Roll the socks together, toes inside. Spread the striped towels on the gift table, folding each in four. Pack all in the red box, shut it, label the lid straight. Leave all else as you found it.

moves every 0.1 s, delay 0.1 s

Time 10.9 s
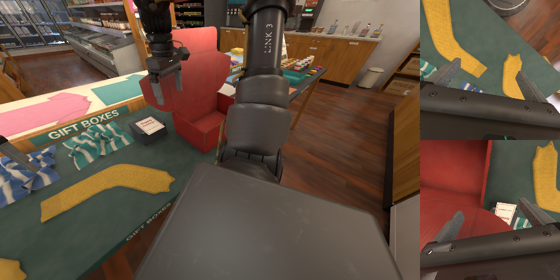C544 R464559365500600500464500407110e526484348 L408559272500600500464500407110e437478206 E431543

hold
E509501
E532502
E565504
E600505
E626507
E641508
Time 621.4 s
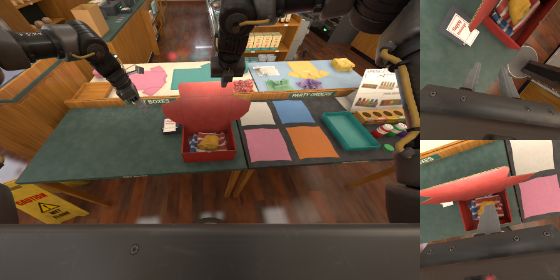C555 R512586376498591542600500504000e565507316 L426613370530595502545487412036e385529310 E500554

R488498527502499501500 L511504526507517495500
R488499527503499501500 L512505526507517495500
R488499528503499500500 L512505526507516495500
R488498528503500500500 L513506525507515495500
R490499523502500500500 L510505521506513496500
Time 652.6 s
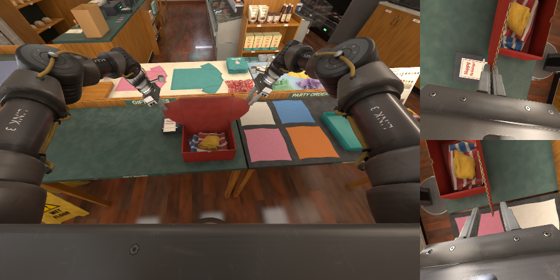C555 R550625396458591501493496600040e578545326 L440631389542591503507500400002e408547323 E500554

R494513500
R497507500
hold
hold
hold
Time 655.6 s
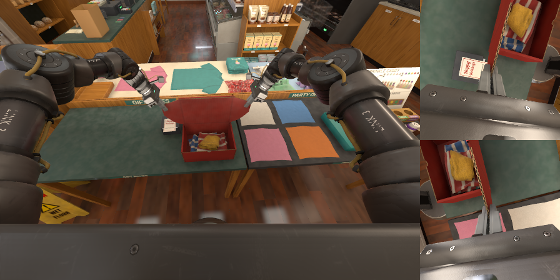C555 R547631396458591503500497600002e578549326 L441631388541591508513503401002e402546322 E500554

R499501492500513501500 L503500493501488499500
R499501492500513502500 L503500493500487498500
R498500492500513502500 L503500492500487498500
R497500491500513502500 L504500492500487498500
R497500491500513502500 L504500492500487498500
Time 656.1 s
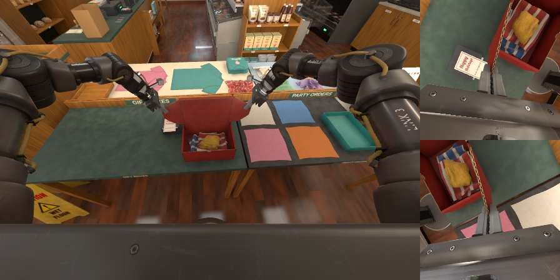C555 R547631391460591513521496598002e591546323 L442632384539590518534504406002e392546317 E500554

R497500491500513502500 L505500492500487498500
R496500492500513502500 L505500492500487498500
R496500492500512502500 L505500492500488498500
R495500492500512502500 L505500492500488499500
R495500492500512502500 L506500493500488499500
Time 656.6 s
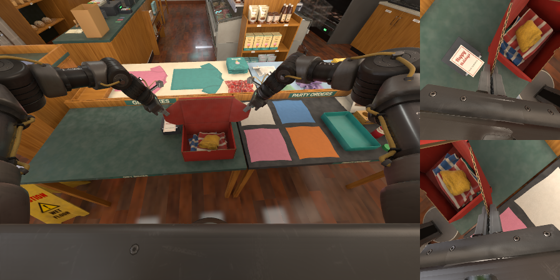C555 R546632388462590521541496591002e600546320 L443632381535590526552504415002e386547314 E500554

R495500492500513502500 L506500493500487499500
R495500492500512502500 L506500493500487499500
R494500492499512501500 L506500493499488499500
R494500493499512501500 L507500494499488499500
R493500493500513501500 L507500494500487499500
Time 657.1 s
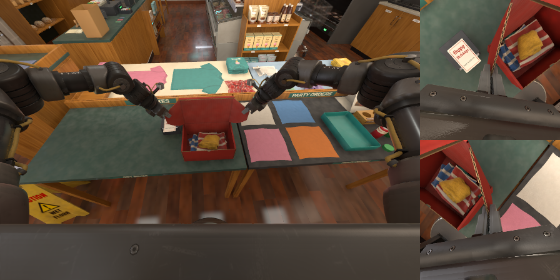C555 R543632384467590529561496579002e604547318 L446632377529590534571504429002e384548313 E500554

R493500493500512501500 L508500494500488499500
R494500493500512501500 L508500494500488499500
R495500495500509501500 L507500496500491499500
R496500497500506501500 L505500497500493499500
R497500498500503501500
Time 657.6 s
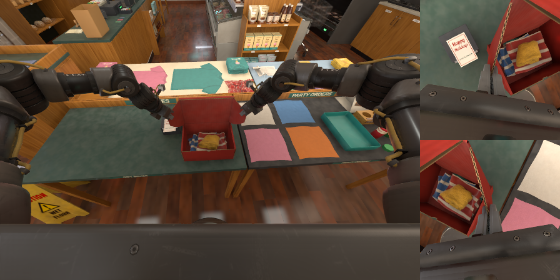C555 R541632381473589536576497565002e604548318 L449632374522589539584503446002e386549314 E500554

hold
hold
hold
hold
R498500499500502501500 L502500498500498500500
R496500498500505501500 L504500497500495499500
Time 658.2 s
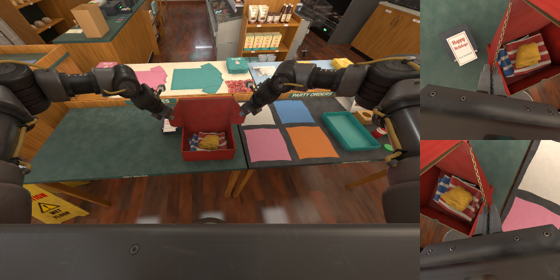C555 R540632380474589536578498562002e603548318 L450632374521589540586502448002e387549314 E500554

R494500496500509501500 L506500497500491499500
R493500495500510501500 L508500497500489499500
R492500495500511501500 L508500496500488499500
R492500496500511501500 L508500496500489499500
R492499496500512501500 L509499497500489499500
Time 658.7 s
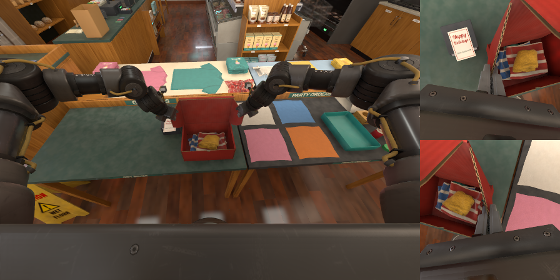C555 R538632379479589540587498550002e601549319 L452632373516589543592502462002e390549316 E500554

R492499496500511501500 L509499498500489499500e516496508
R491500496500511501500 L509500498500488499500
R491500497500511501500 L509500498500488499500
R491500497500511501500 L509500498500488499500
R491500497500511501500 L509500498500489500500
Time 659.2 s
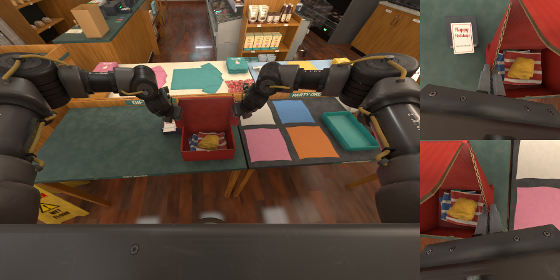C555 R534632377488589544596499529002e595549322 L457632371507589545599501484002e397548320 E500554

R490500498500511501500e482497506 L509500499500489500500
R490499498500511501500 L509499499500489499500
R491499498500511500500 L509499500500489499500
R491500499500511500500 L509500500500489499500
R490500499500511501500 L509500501500488499500
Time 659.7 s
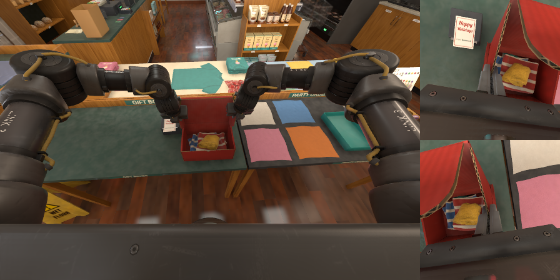C555 R530632376496589545600500508002e587548324 L461632371498589546600500504002e407548323 E500554

R491500499500511501500 L509500500500489500500e523494505
R492500500500509500500 L507500500500491500500e521490504
R494500500500506500500 L506500500500494500500e515490502
hold
hold
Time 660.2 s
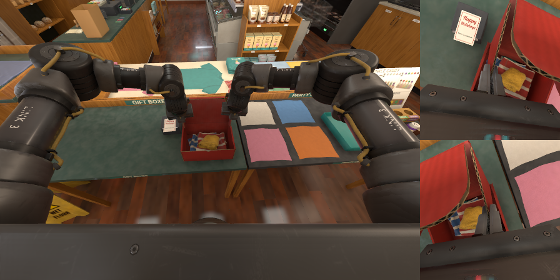C555 R526632376503589546600500492002e578549326 L464632371491589545598499521002e417546325 E500554

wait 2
L501500500
Re500499500 Le500499500
R498501500e499497500 L501501500e501497500
Re499495500 Le501495501
Re499495501 L501501500e502495501
Re499493500 Le502494501
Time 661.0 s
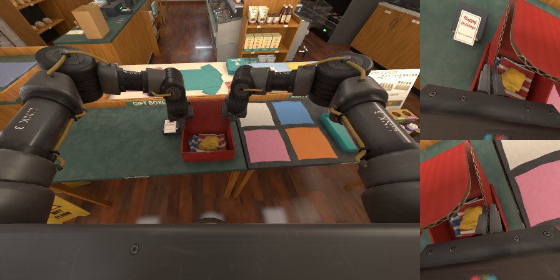C555 R526635376503589545600500492002e578551326 L464635372491589545598499521002e418547326 E500554

Re498493500 Le503495500
R499500499500499500500e498493500 Le501494500
Re498494499 Le502494500
L501500500
Re499495500 Le501496500
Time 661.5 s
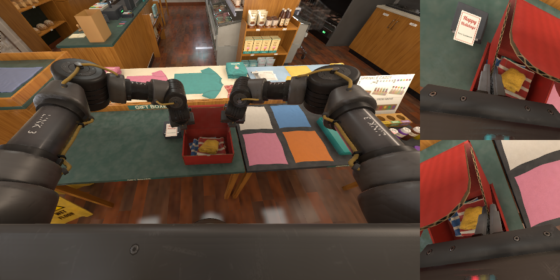C555 R526646376503589546600500492002e577558326 L464646372491589545598499521002e419555326 E500554

R499500500 L501500499
hold
hold
hold
hold
R499501498502499500500 L501501498502501500500
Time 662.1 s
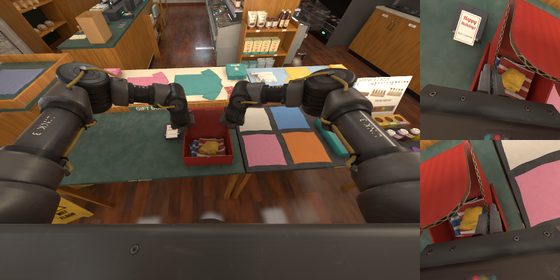C555 R526648376503589546600501492002e576560326 L464648372491589545598499521002e419557326 E500554

R499502496504499500500 L501502496503501500500
R499504493506499500500 L501504494505501500500
R499505492507499501500 L501505492506500500500
R499506491508499501500 L501506491507501501500
R500506492508499500500 L502506491507501501500
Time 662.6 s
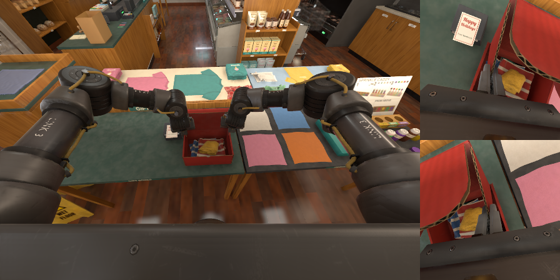C555 R526650374503585553600502492002e578562326 L464650369490585552598498521002e419559325 E500554

R500507492507499500500 L502507492507501501500
R500507492507499500500 L502507492507501500500
R500507492508499501500 L501507492508501501500
R500508492508499501500 L501507492507501501500
R500508492507499500500 L501508492507501501500
